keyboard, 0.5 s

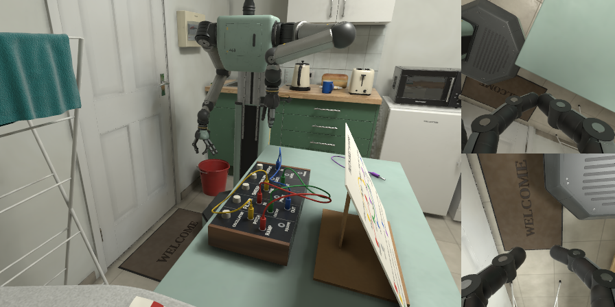R -184 652 1689, -9 99 -11, 93 5 -36, 25, tips 0 -22 145, 23 102 129, 0 20 147, -23 102 129. L 195 360 1313, 1 100 1, 3 1 -100, 0, tips 0 8 144, 23 -91 138, 0 -6 146, -23 -91 139. Base. Camera 1281, 1 36 93, 100 -1 0

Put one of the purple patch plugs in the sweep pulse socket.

R> a4 f2 s2 l1 L> a7 f1 s4 B 86 -75 7.8
